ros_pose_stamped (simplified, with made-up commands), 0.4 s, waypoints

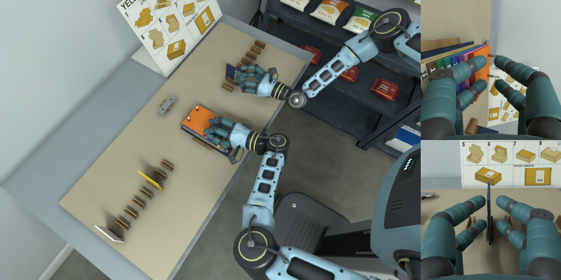R 619 -239 921, 100 -1 -9, -2 -100 -1, 12, tips 19 -14 131, 19 14 131, -19 14 131, -19 -14 131. L 589 13 934, 96 11 -26, 26 2 97, 8, tips 19 12 130, 19 -13 131, -19 -13 131, -19 13 131. Base. Camera 386 323 1674, 23 -34 -91, -84 -54 -1
right_pose: {position: {x: 0.6186, y: -0.2390, z: 0.9211}, orientation: {x: 0.738, y: -0.008, z: 0.675, w: 0.003}}
right_gripper: {position: 0.0120}
right_thumb: {thumb_x: 0.0187, thumb_y: -0.0140, thumb_z: 0.1309}
right_index: {index_x: 0.0186, index_y: 0.0142, index_z: 0.1307}
right_middle: {middle_x: -0.0186, middle_y: 0.0143, middle_z: 0.1309}
right_ring: {ring_x: -0.0186, ring_y: -0.0138, ring_z: 0.1306}
left_pose: {position: {x: 0.5894, y: 0.0126, z: 0.9344}, orientation: {x: 0.530, y: 0.591, z: 0.455, w: 0.403}}
left_gripper: {position: 0.0083}
left_thumb: {thumb_x: 0.0187, thumb_y: 0.0115, thumb_z: 0.1302}
left_index: {index_x: 0.0186, index_y: -0.0130, index_z: 0.1309}
left_middle: {middle_x: -0.0186, middle_y: -0.0131, middle_z: 0.1308}
left_ring: {ring_x: -0.0186, ring_y: 0.0132, ring_z: 0.1311}
base: {forward: 0.0000, left: 0.0000, turn_left: 0.000}

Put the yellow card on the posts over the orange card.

right_pose: {position: {x: 0.6186, y: -0.2389, z: 0.9210}, orientation: {x: 0.738, y: -0.007, z: 0.674, w: 0.003}}
right_gripper: {position: 0.0116}
right_thumb: {thumb_x: 0.0187, thumb_y: -0.0141, thumb_z: 0.1310}
right_middle: {middle_x: -0.0186, middle_y: 0.0138, middle_z: 0.1308}
right_ring: {ring_x: -0.0186, ring_y: -0.0139, ring_z: 0.1305}
left_pose: {position: {x: 0.5714, y: 0.0891, z: 0.9453}, orientation: {x: 0.621, y: 0.467, z: 0.562, w: 0.282}}
left_gripper: {position: 0.0112}
left_thumb: {thumb_x: 0.0187, thumb_y: 0.0142, thumb_z: 0.1313}
left_index: {index_x: 0.0186, index_y: -0.0140, index_z: 0.1310}
left_middle: {middle_x: -0.0186, middle_y: -0.0141, middle_z: 0.1309}
left_ring: {ring_x: -0.0186, ring_y: 0.0141, ring_z: 0.1311}
base: {forward: 0.0001, left: -0.0001, turn_left: 0.000}
